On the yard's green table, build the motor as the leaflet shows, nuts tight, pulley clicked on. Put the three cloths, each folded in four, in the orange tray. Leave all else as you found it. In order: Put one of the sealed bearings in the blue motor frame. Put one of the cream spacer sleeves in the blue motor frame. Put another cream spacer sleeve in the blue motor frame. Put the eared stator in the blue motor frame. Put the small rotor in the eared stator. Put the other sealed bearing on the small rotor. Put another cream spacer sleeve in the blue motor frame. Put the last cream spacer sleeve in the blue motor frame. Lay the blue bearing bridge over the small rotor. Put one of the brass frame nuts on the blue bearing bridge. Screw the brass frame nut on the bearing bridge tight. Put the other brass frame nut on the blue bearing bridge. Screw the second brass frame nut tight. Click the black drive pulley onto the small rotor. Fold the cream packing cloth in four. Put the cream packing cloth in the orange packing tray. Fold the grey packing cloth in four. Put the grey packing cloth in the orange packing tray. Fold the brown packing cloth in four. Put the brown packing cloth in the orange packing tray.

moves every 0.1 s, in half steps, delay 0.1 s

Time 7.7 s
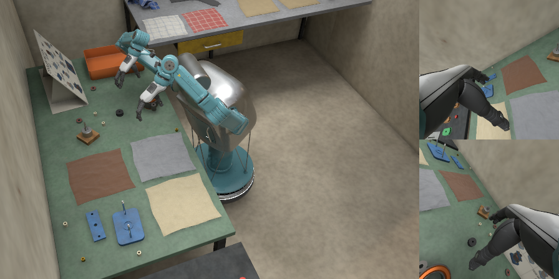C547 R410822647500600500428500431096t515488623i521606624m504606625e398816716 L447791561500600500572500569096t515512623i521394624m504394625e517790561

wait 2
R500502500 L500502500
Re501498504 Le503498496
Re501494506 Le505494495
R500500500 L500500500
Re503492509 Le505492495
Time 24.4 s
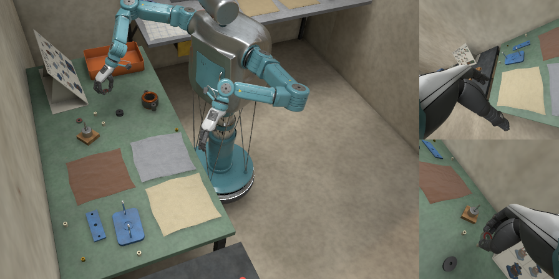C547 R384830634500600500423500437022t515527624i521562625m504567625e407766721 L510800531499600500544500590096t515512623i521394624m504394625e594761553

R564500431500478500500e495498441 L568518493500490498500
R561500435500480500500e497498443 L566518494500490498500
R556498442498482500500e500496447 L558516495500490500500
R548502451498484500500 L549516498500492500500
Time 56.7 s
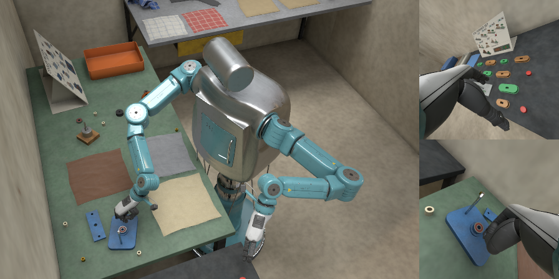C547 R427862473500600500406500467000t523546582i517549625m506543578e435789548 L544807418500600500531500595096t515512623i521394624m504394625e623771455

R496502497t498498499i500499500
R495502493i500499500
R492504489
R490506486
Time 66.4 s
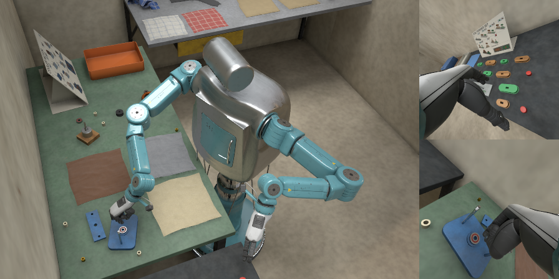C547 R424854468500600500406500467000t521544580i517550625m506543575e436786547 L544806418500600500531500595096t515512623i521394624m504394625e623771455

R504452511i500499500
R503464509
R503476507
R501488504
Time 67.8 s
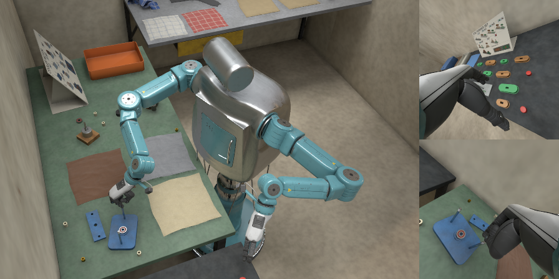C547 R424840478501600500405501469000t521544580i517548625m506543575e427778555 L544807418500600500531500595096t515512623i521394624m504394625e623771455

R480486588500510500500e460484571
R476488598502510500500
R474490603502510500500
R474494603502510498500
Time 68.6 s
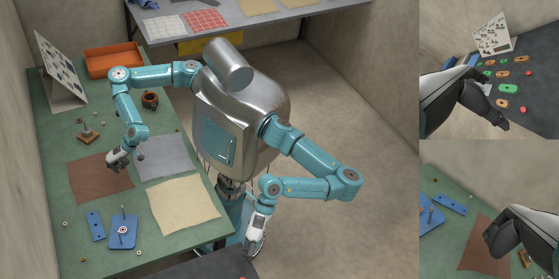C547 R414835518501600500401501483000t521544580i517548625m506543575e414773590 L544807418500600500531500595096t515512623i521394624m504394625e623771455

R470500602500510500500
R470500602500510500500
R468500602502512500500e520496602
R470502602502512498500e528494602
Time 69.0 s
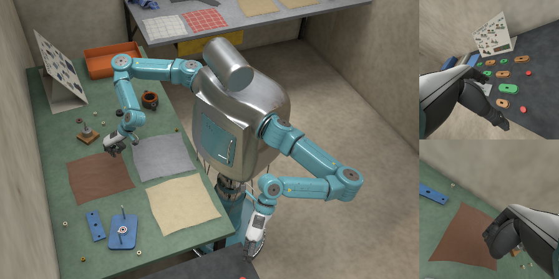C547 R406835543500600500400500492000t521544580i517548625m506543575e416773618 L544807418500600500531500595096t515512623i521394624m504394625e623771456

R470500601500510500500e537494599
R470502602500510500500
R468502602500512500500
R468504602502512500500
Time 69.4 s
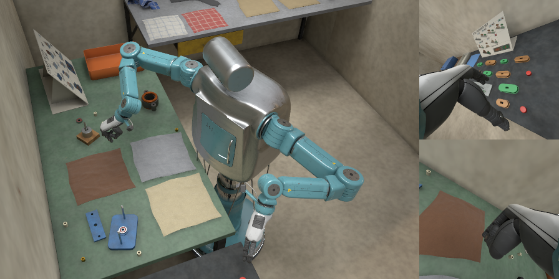C547 R400836565501600500400501500000t521544580i517548625m506543575e425773639 L544807418500600500531500595096t515512623i521394624m504394625e623771456

R468506600502510500500
R468508600500510500500
R466510600500512500500
R464514600500512500500
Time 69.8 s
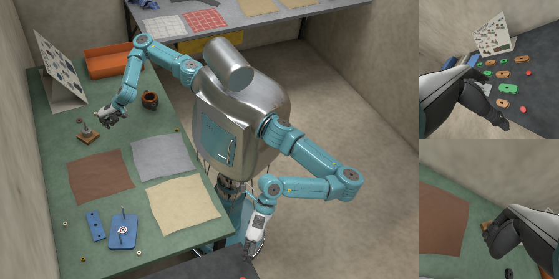C547 R394837583501600500400501507000t521544580i517548625m506543575e435773652 L544807418500600500531500595096t515512623i521394624m504394625e623771456

R462520599500510500500e554502543
R462522597500510500500e549508536
R466520588502510502500
R470520574502508502500
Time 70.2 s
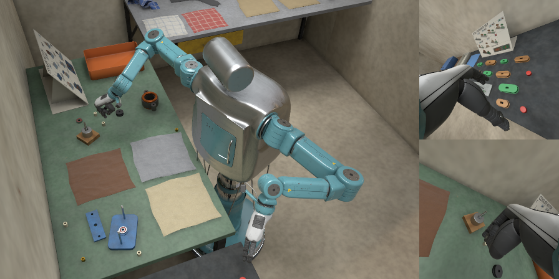C547 R385841607501600500401501516000t521544580i517548625m506543575e449773663 L544806418500600500531500595096t515512623i521394624m504394625e623771456

R476520561500506500500
R480516551500506500500
R484512538500506500500
R488508526
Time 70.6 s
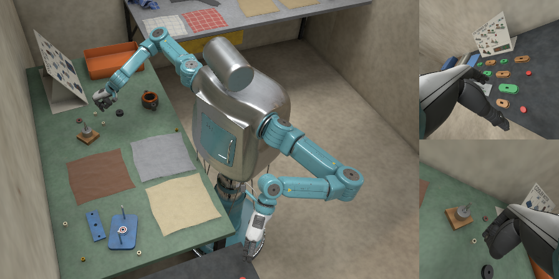C547 R379845620501600500402501521000t521544580i517548625m506543575e452773665 L544807418500600500531500595096t515512623i521394624m504394625e623771456

R494504513
hold
hold
hold
Rt500501508i499509503m500500504
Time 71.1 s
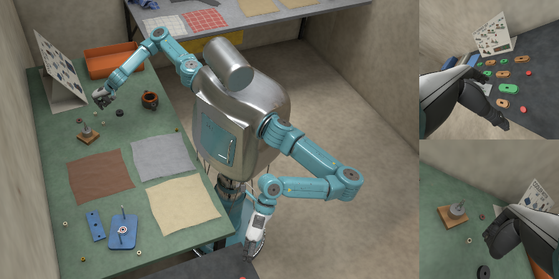C547 R378846622501600500402501522000t521544580i517548625m506543575e452773665 L544807418500600500531500595096t515512623i521394624m504394625e623771456

Rt498492529i499527505m499505522
Rt496468542i502544502m498528543
Rt495449534i503546498m499552544
Rt496454516i503533496m500552527
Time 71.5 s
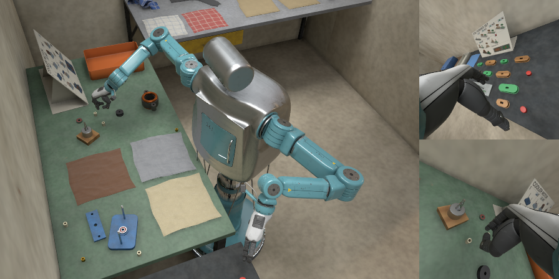C547 R378846622501600500402501522025t518528617i517579629m505556609e452773665 L544807418500600500531500595096t515512623i521394624m504394625e623771455

Rt498471500i503519495m499533509
Rt499488497i502508498m500519500
hold
hold
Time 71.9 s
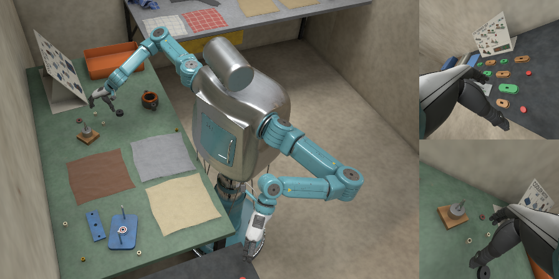C547 R378845622501600500402501522096t515489623i521605624m504603626e452773665 L544807418500600500531500595096t515512623i521394624m504394625e623771455

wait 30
R500502500t500504501i500496501m500499500
R498504500t500512502i500489501m500493500
R496508499t500517501i500485501m500488500
R496510499t500515501i500488500m500488500
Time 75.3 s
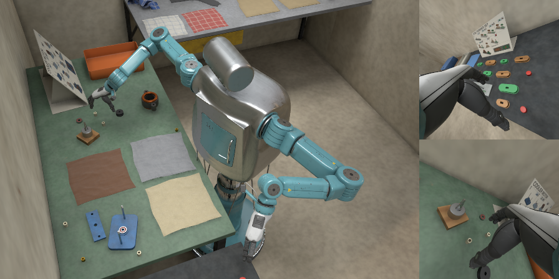C547 R378846622501600500402501522090t515495624i521598625m504602625e452773665 L544807418500600500531500595096t515512623i521394624m504394625e623771456

R496512499t500511500i500488500m500488500
R496512501t500512500i500488500m500488500
R494516501t500513500i500488500m500488500
R494518499t500511500i500488500m500488500
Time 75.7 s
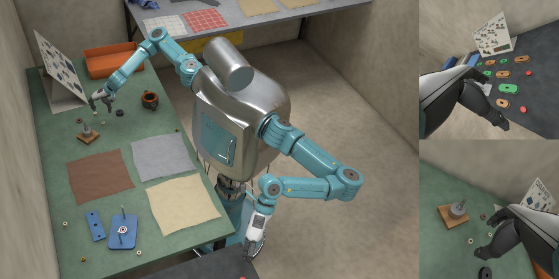C547 R377849622501600500402501522058t515512625i521582625m504587625e450773664 L544807418500600500531500595096t515512623i521394624m504394625e623771455

R494520499t500509500i500494500m500488500
R496520499t500502500i500495500m500489500
R496520499500502502500t500502500i500497500m500495500
R496520499t500500499i500499500m499500500
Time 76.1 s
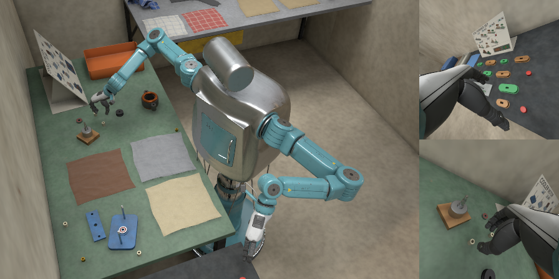C547 R376853622501600500402501522037t515521625i521573625m504572625e448773662 L544807418500600500531500595096t515512623i521394624m504394625e623771455

R498520500t500507499i500495499m500499499
R498520502t500501500i500499500m500499500
R500520500t500505499i500496499m500497499
R500520500t500499500i500501500m500499500
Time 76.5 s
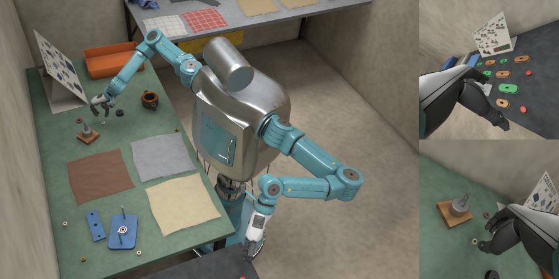C547 R375857622500600500403500523031t515524624i521569625m504571625e446773661 L544807418500600500531500595096t515512623i521394624m504394625e623771455

R498520500
R498520500t500498501
R500520500
R500520500
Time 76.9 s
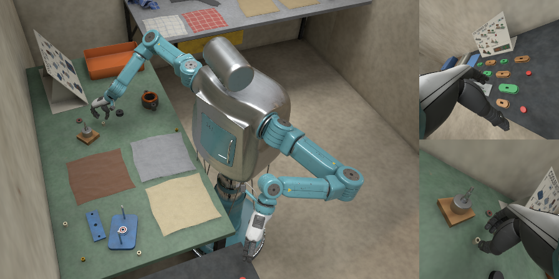C547 R375861622500600500403500522031t515524624i521570625m504571625e444774659 L544807418500600500531500595096t515512623i521394624m504394625e623771456

R500518500
R500516500
R500514500
R500512500
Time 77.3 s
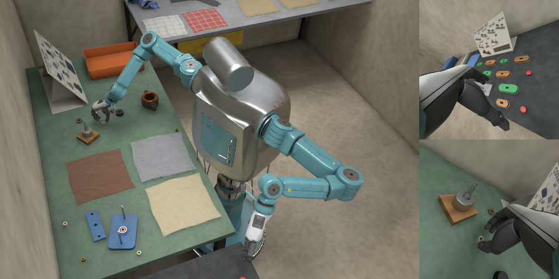C547 R375865622500600500403500522032t515523625i521570625m504571625e442774658 L544807418500600500531500595096t515512623i521394624m504394625e623771455

R500508500
R500506500
hold
hold
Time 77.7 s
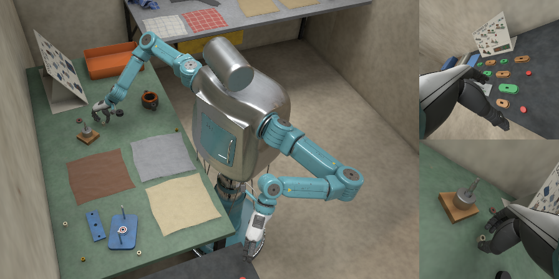C547 R375867622500600500403500522032t515523625i521570625m504571625e441774657 L544807418500600500531500595096t515512623i521394624m504394625e623771456

hold
R500504500
R500510500
R500514500
R500516500
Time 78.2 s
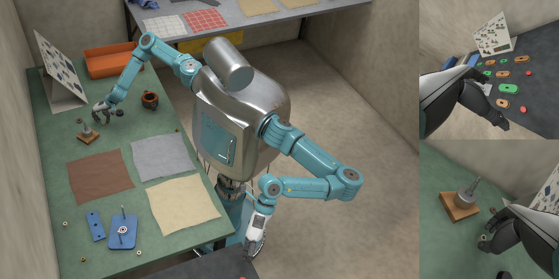C547 R375868622500600500403500522032t515523625i521570625m504571625e440774656 L544807418500600500531500595096t515512623i521394624m504394625e623771456

R500518500
R500518498
R500512498
R498508500
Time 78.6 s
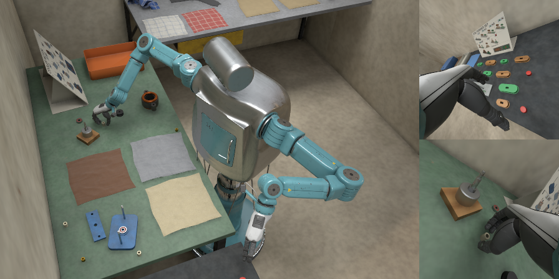C547 R375872622500600500403500522032t515523625i521570625m504571625e438775655 L544807418500600500531500595096t515512623i521394624m504394625e623771456

hold
hold
hold
Rt500506500i500497501m500496501
hold
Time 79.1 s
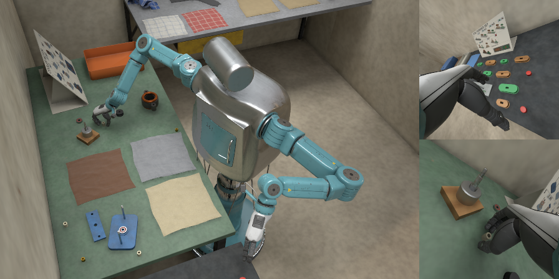C547 R375873622500600500403500522032t515523625i521570625m504571625e437775654 L544807418500600500531500595096t515512623i521394624m504394625e623771455

Rt500506500i500496500m500495500
Rt500505500i500494500m500494500
Rt500504500i500494500m500494500
Rt500505500i500494500m500495500
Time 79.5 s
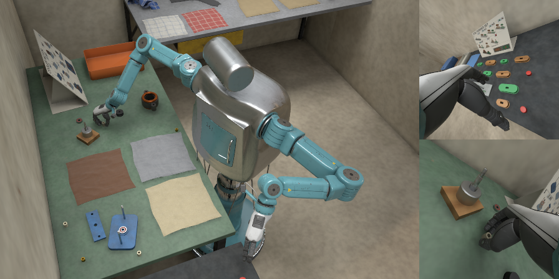C547 R375873622500600500403500522020t515530625i521565626m504565625e437775654 L544807418500600500531500595096t515512623i521394624m504394625e623771455

Rt500505500i500494500m500494500
Rt500505500i500494500m500494500
Rt500500499i500494500m500499500
Rt500500499i500493499m500500499
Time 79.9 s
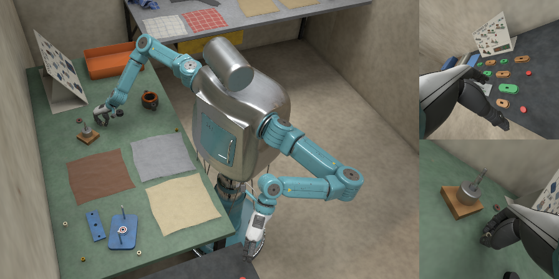C547 R375873622500600500403500522009t515534625i521558626m504559626e437775654 L544807418500600500531500595096t515512623i521394624m504394625e623771455

Rt500505499i500497499m500497499
Rt500510498i500497499m500495499
Ri500498499
Rt501510497i500496498m500496498
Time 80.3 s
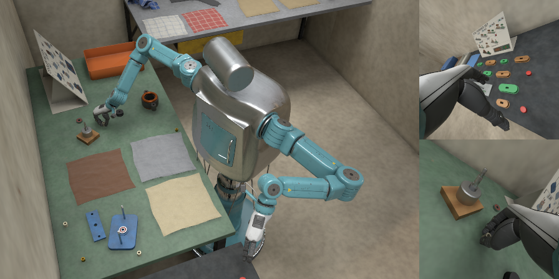C547 R375873622500600500403500522007t516535625i521555626m504558626e438775654 L544807418500600500531500595096t515512623i521394624m504394625e623771456

Rm500495498
hold
Rt499507498
hold
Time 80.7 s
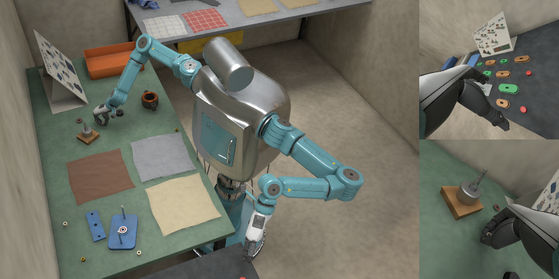C547 R375873622500600500403500522005t517537624i521554625m503559626e438775654 L544807418500600500531500595096t515512623i521394624m504394625e623771455

Rm501494497
R500494500
R502484500
R500468500
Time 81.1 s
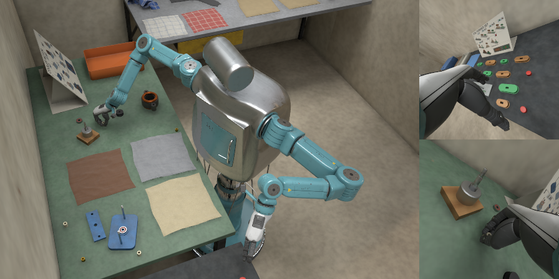C547 R375872622500600500403500522005t516536624i521554625m504558626e438775655 L544807418500600500531500595096t515512623i521394624m504394625e623771455

R500454500
R501442496
R503428492500498500500
R510418477502492500500
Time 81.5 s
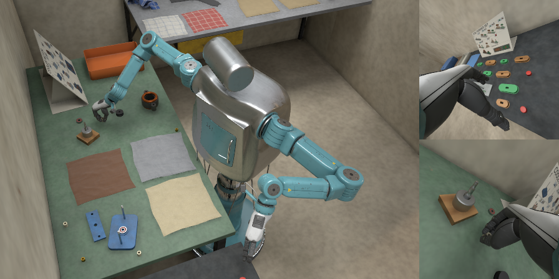C547 R375863621500600500403500523005t516536624i521554625m504558626e443773658 L544807418500600500531500595096t515512623i521394624m504394625e623771455

R519414458502484500500t498508497
R526424437500478500500t498509497m501494497
R533440420500474500500t498510497i499496499m501493497
R535456406500474500500
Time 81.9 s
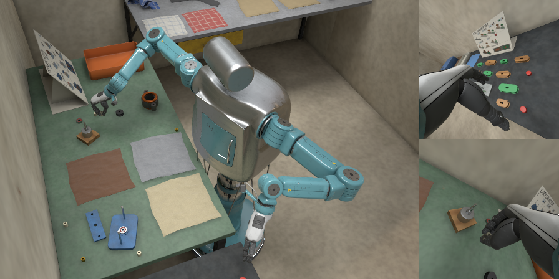C547 R380844611499600500400499510005t516536624i521554625m504558626e448771662 L544807418500600500531500595096t515512623i521394624m504394625e623771455

R536468400500476498500t498509498i500497499e471506481
R536478398500476498500t498508498i500498499m500493497e462508474
R533482396500474500500t498507498e453508462
R529486393498474500500
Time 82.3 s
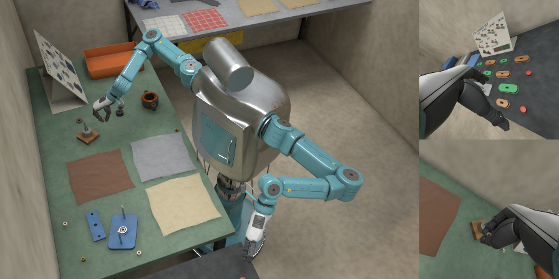C547 R387838593500600501400500494005t516536625i521554625m504558626e443772658 L544807418500600500531500595096t515512623i521394624m504394625e623771455

R525490393498476500500
R521494392500476498500
R520496390500474500500
R518498389500474500500
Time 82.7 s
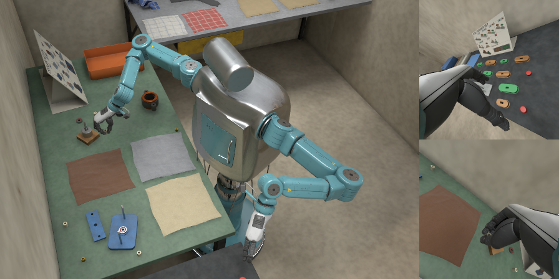C547 R393836570500600501403500475005t516536625i521554625m504558626e431773647 L544807418500600500531500595096t515512623i521394624m504394625e623771455

R515500391498476500500e450500417
R513500391498476500500e455494412
R513500391500474500500e462498409
R513500391500474500500
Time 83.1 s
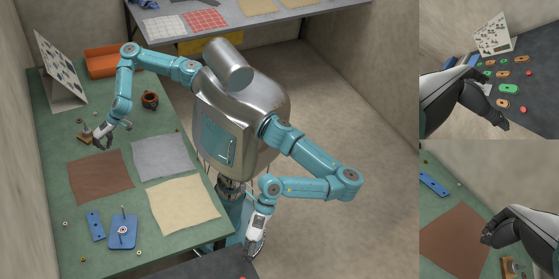C547 R397836543500600501410500456005t516536625i521554625m504558626e418773624 L544807418500600500531500595096t515512623i521394624m504394625e623771455

R516500389500476500500
R515502391500476500500t499509497
R515500391498474500500t499508497i500499500
R515500391498474500500e494500410
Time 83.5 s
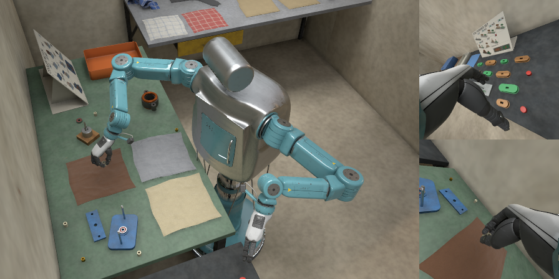C547 R400836520500600501420501440005t516536625i521554625m504558626e414775604 L544807418500600500531500595096t515512623i521394624m504394625e623771455

R513500391498476502500t498509497i500497499e500498409
R512500397500476502500t498510497m501492496e506500412
R513500407500478500500i499496498e510502423
R511500421498482500500i499497499
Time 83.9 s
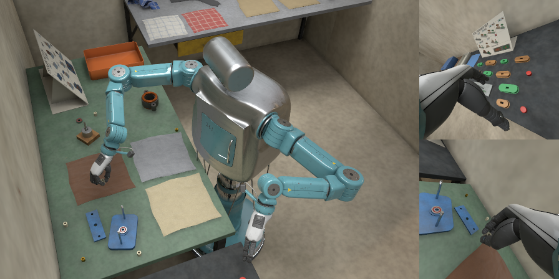C547 R403836497500600501432501426005t516536624i521554625m504558626e415774585 L544807418500600500531500595096t515512623i521394624m504394625e623771455

R508500436498486500500
R506500450500488502500t498509497i500499500
R504498462500492502500t498507498m500494497
R504500476498496500500
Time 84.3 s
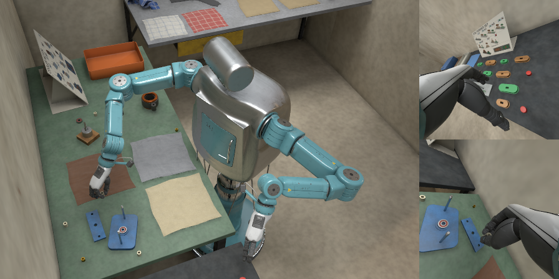C547 R405836484500600501440501420005t516536624i521554625m504558626e418775575 L544807418500600500531500595096t515512623i521394624m504394625e623771455

R501500492498498500500
hold
R500500500
hold
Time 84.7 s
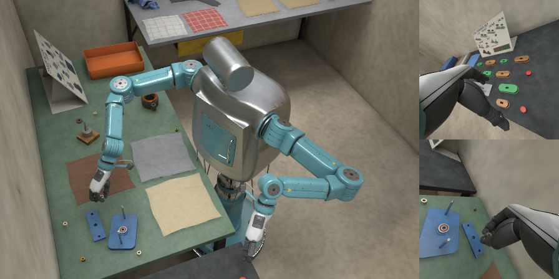C547 R405836482500600500442500419005t515536625i521554625m503558626e418776574 L544807418500600500531500595096t515512623i521394624m504394625e623771456

B500500505
B500500519
B500500537
B500500550
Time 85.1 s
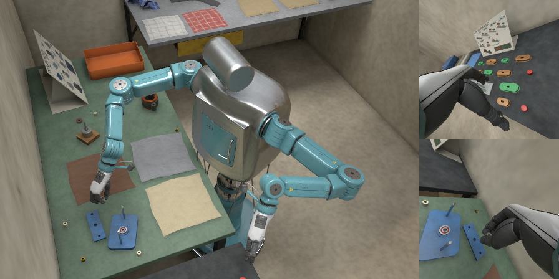C547 R408836477500600500445500417005t515536625i521554625m503558626e417776567 L549806419500600500527500596096t515512623i521394624m504394625e629771460

B500500555
B500500550
B500500536
B500500517
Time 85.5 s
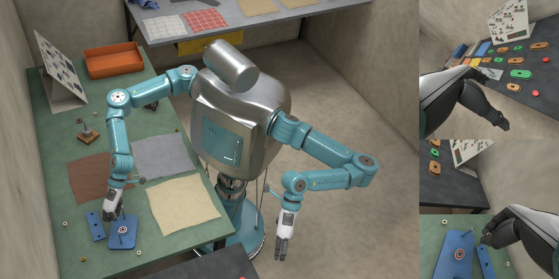C547 R422836459500600500457500410005t515536625i521554625m503558626e418776552 L570807421500600500513500599096t515512623i521394624m504394625e641771472

hold
hold
hold
hold
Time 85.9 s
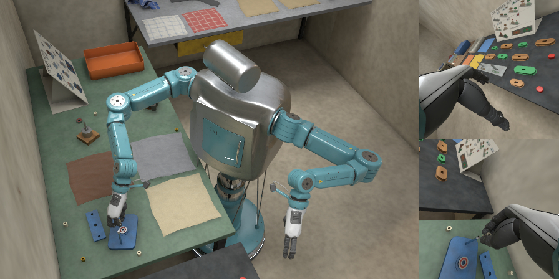C547 R425836455500600500460500408005t515536625i521554625m503558626e419776548 L574807422500600500510500599096t515512623i521394624m504394625e644771475

R500502498
R497506495
R497512493
R497516491
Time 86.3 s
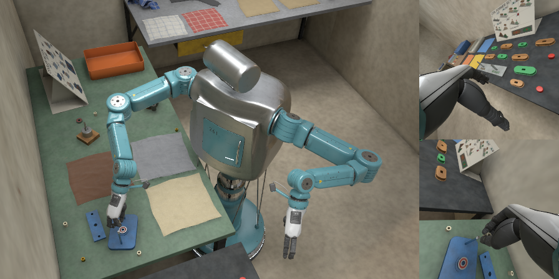C547 R425837454500600500460500408005t515536625i521554625m503558626e419776547 L574807422500600500510500599096t515512623i521394624m504394625e644771475

R495518491
R495518491
R497518493
R501518496
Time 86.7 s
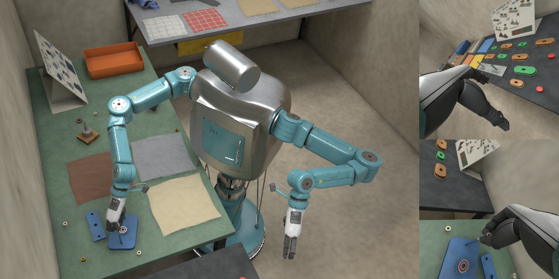C547 R424841453500600500460500408005t515536625i521554625m503558626e420778546 L574807422500600500510500599096t515512623i521394624m504394625e644771475

R500514498
R500508500
hold
hold
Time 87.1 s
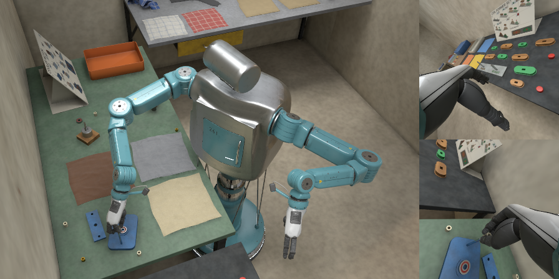C547 R424843452500600500460500408005t515536625i521554625m503558626e421780545 L574807422500600500510500599096t515512623i521394624m504394625e644771475

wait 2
R500502498
R500504498
R500506498
R500506500
R500506500
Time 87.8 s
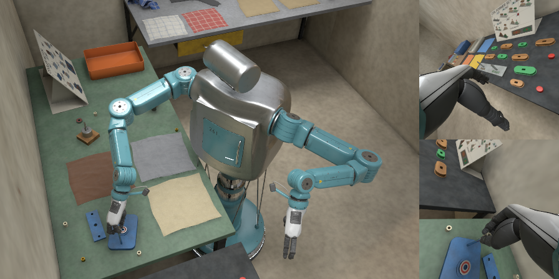C547 R424844452500600500460500408005t515536625i521554625m503558626e421780545 L574807422500600500510500599096t515512623i521394624m504394625e644771475

R500504500
R500504500
R500506500
R500506500
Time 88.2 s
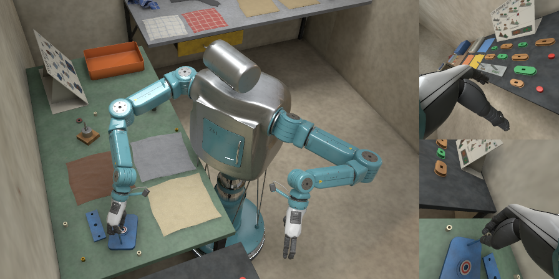C547 R424845452500600500460500408005t515536625i521554625m503558625e421781545 L574807422500600500510500599096t515512623i521394624m504394625e644771475

R500500500t498509497i500498499
Rm501494498
hold
Rm501493497
